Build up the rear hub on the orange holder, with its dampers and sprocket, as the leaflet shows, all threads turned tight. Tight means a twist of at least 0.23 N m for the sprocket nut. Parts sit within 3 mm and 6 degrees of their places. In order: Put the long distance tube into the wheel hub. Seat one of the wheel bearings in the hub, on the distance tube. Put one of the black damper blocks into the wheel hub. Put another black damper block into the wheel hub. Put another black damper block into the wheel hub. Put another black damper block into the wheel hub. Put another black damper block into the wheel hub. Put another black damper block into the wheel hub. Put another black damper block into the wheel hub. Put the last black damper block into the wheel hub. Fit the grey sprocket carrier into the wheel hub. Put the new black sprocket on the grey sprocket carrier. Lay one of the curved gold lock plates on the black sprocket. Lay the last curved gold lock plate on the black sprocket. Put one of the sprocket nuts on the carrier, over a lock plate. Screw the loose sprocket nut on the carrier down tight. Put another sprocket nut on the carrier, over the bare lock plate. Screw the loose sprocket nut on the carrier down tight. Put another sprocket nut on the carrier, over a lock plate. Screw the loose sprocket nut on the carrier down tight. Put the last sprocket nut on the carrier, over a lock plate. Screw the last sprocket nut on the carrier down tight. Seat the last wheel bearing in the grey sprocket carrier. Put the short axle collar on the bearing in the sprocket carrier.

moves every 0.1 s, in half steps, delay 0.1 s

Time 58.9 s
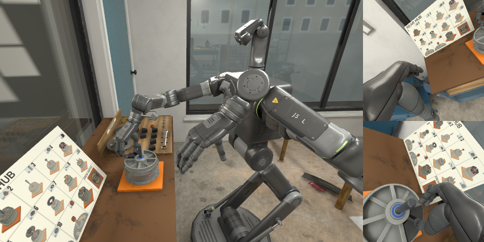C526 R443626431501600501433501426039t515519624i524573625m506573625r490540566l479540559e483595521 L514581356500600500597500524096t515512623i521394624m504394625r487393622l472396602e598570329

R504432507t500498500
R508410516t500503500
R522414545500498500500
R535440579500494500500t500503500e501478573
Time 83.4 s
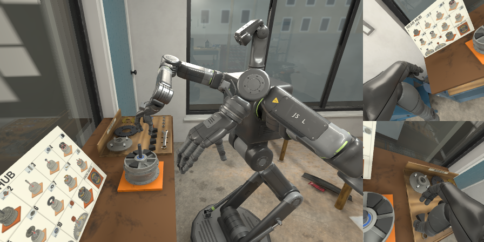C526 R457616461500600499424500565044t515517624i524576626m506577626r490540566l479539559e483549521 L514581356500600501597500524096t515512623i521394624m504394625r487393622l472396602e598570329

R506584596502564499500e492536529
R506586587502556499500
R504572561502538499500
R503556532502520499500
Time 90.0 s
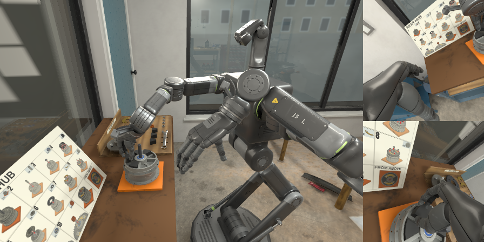C526 R443624421499600500425499566024t515527624i524564625m506566626r490543556l478542551e490569479 L514581356500600500597500524096t515512623i521394624m504394625r487393622l472396602e598570329

hold
R502498504
hold
hold
hold
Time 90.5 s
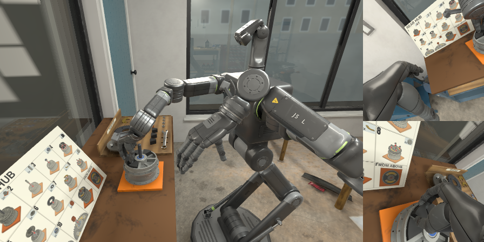C526 R443626421499600500425499566024t515527624i524564625m506566626r490543556l478542551e490570479 L514581356500600500597500524096t515512623i521394624m504394625r487393622l472396602e598570329

Rt501510498i499495499m500495498
Rt500503499i500498499m500498499
Rt500499500i500501500m500501500
Rt500499500i500501500m500501500
Rt500499500i500502500m500502500
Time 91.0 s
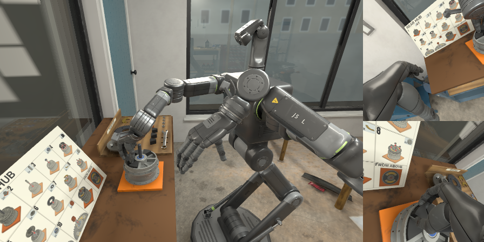C526 R443626421499600500425499566027t515525624i524566625m506567626r490543556l478542551e490570479 L514581356500600500597500524096t515512623i521394624m504394625r487393622l472396602e598570329

Rt500498500i500502500m500502500
Rt500495500i500506500m500505500r500499501l500499501
Rt500495500i499506500m500505500r500499502l500500503
Rt500495500i500504500r500498506l500499504
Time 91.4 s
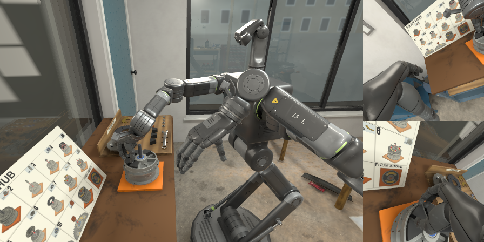C526 R443626421499600500425499566033t515523624i524571625m506571625r490542557l478541552e490570479 L514581356500600500597500524096t515512623i521394624m504394625r487393622l472396602e598570329

Rt500495500i500501500r500499504l501498506
Rt500495501m501503500r500499507
Rt501495501l501500502
Rt501494501r500499503l501500502
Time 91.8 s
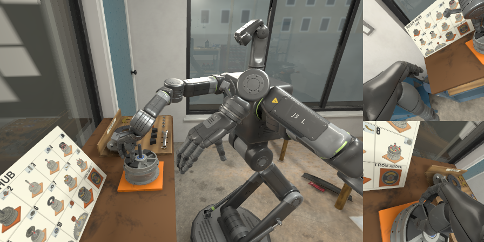C526 R443626421499600500425499566036t515522624i524572625m507573625r490541564l478540558e490570479 L514581356500600500597500524096t515512623i521394624m504394625r487393622l472396602e598570329

Rr500500502
hold
Rt500494501m500501501
R503492501t501488501i500504500m499506501
R503478501t501487500
R504454503t500487500
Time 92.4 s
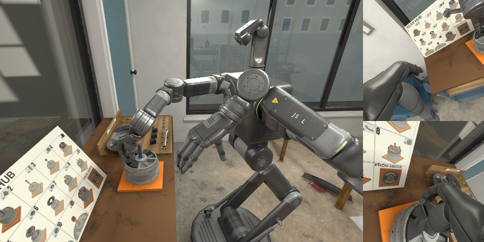C526 R443625421499600500425499566043t515518625i524575626m506576626r490541566l479540559e490569479 L513581356500600500597500524096t515512623i521394624m504394625r487393622l472396602e598570329

R504424507t499501500m500499500
R510412529t499506500
R525422559500504500500t500507500
R538448588500508500500e467460590 Le503500501
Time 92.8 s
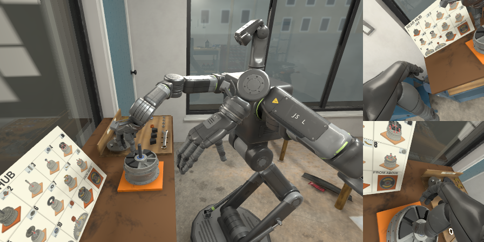C526 R445611424499600500425499566047t515515625i524576625m506577626r490541566l479540559e488561486 L514581356500600501597500524096t515512623i521394624m504394625r487393622l472396602e598570329

R547474606499514498500e475446602
R548498617499518498500e486434601
R542516620501522497500e498434593
R531532619501522497500e505442585
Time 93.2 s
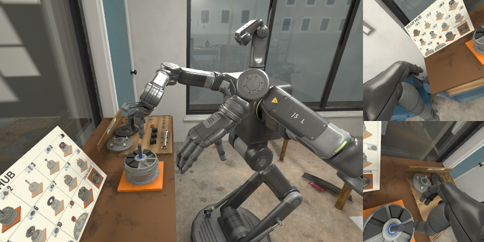C526 R453607445499600499432500573045t515517625i524576625m506577626r490541566l479540559e484550506 L513581356500600500597500524096t515512623i521394624m504394625r487393622l472396602e598570329

R517544619501522497500e508452579
R507552617501522497500e505478576
R505556616501522497500e499504579
R504558614499520498500e498520581
